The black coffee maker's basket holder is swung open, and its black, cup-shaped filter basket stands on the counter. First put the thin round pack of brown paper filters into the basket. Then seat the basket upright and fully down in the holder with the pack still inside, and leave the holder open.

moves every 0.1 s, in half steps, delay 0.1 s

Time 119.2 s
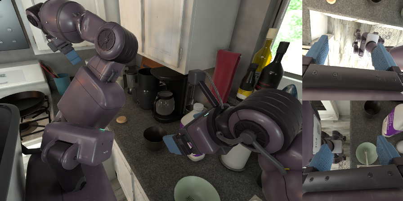C531 R520564318461568562577487562094e578589238 L419548414538591517551495414094e476522363

hold
R496494497 L496494497
R493478497500500498500e489480494 L493482495500500498500e485478485
R491460494e478462488 L489464494e477460473
R489444494503500496500e472450485 L487448493502500498500e473450471
R494442497e474452487 L493442497e480456476
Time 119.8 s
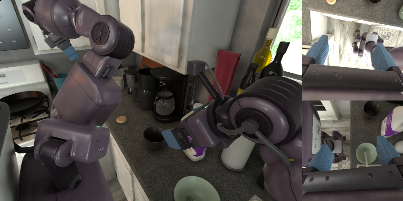C531 R517556316462568563577485562094e575582236 L416541412539590518551495414094e471515359

R506448503e478454490 L506448503500500500500e485460481
R509458506e479460490 L509456506e488464486
R502460502500500502500e481462490 L504458503e490464486
R500458500e483460491 L500456500500500500500e492464486
R504462501e485462493 L504460501e496466491
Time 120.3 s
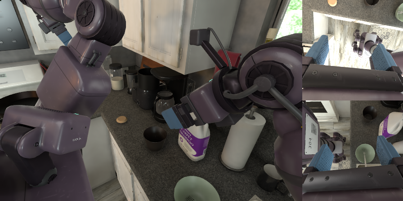C531 R518544317462568563577486562094e569571234 L417528413539590518551495414094e468506354

R509466504e487466493 L509464504500500502500e499468494
R507470505498500502500e487466493 L507468505e499466494
R504480503e491474492 L500476500e499468494
hold
R504502501
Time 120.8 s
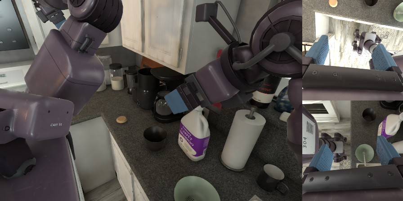C531 R519538317461568562577487562094e567565232 L418521413539590518551495414094e468499353

hold
hold
hold
hold
L500500502
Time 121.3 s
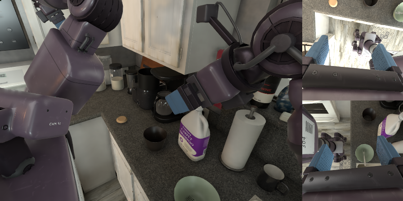C531 R519538317461568562577487562094e567565232 L418522413539590518551495414094e468498353

R502500502 L501502504500498502500
L497504504497498504500
L493506503497496504500
L493510507499496506500
L494512509499494508500
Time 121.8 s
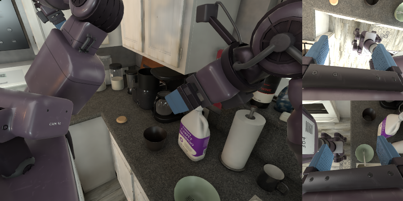C531 R520538318461568562577487562094e567565232 L417523414536591518553495415094e468499354

L492514511496492509500
L490514510496492509500
L486516512496492511500e514516525
L486518512495490513500e517520530
L483522513495488513500e518524532
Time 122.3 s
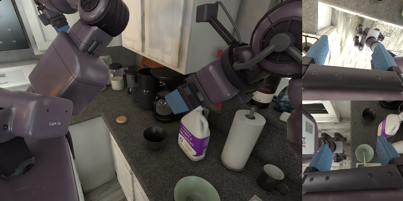C531 R520538318461568562577487562094e567564232 L415526416527595517559498419094e471502359

L481522515495488515500e516524532
L477524514495486517500e518528534
L477522512494486519500e518530536
L475524512494486521500e519534538
L471524513494484523500e519536540
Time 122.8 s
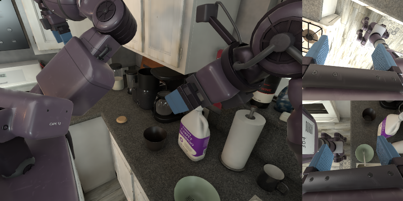C531 R520538318461568562577487562094e567565232 L409533420509599514569504428094e476510369

L467524512494484523500e519538542
L466524510493484525500e516542546
L464522507493482527500e518548546
L462522507493482529500e515552550
L460520505493482529500e515554548
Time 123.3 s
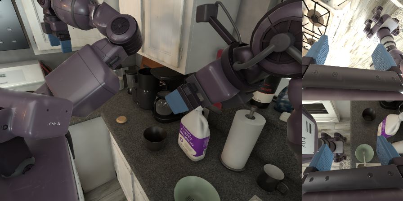C531 R520538318461568562577487562094e567565232 L400539423484599507577517438094e480521381

L459518502492482531500e511556549
L455514500492480533500e511560549
L455510500491480535500e507564552
L456506498491480537500e505568552
L454504493491480537500e503572551
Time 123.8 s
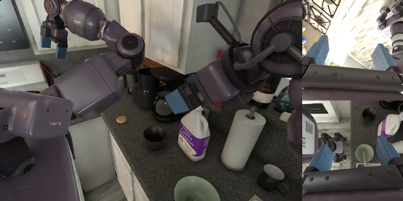C531 R520538318461568562577487562094e567564232 L390542423459591496579533449094e482533391

L455498492491480539500e499574551
L455494490488482541500e493576550
L459488488488482541500e488582553
L462484485490482543500
L464478483490482545500
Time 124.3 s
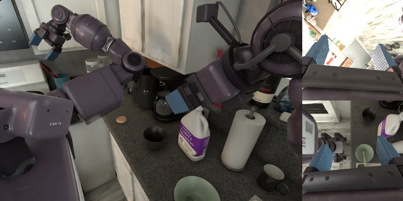C531 R520538318461568562577487562094e567565232 L379540420433571480572555458094e481552404

L467474482488482544500e475582544
L471468482487482546500e467588547
L477464483487482548500e461588544
L485460483485482548500e460590539
L493456482485482548500e455588536
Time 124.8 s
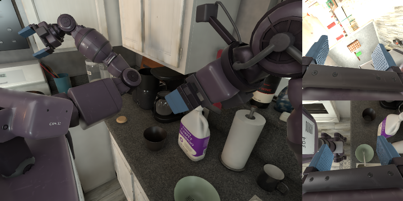C531 R520538318461568562577487562094e567565232 L372532415414532459548578460094e472578418

L499454484485484548500e449588533
L505450487483484550500e443586530
L512448488482484552500e438584527
L520448492482484552500e435582522
L529450495480486551500e429580519
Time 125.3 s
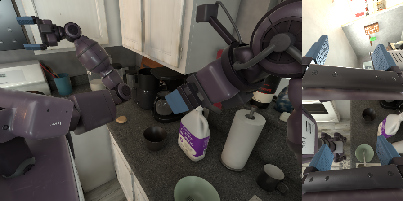C531 R520538318461568562577487562094e567565232 L374519412417487446518586452094e457599425

L537452499481486549500e426578515
L544454502478484551500e421574512
L552456506478484551500e417568509
L559462509478486551500e414566504
L564466514478486551500e410560501
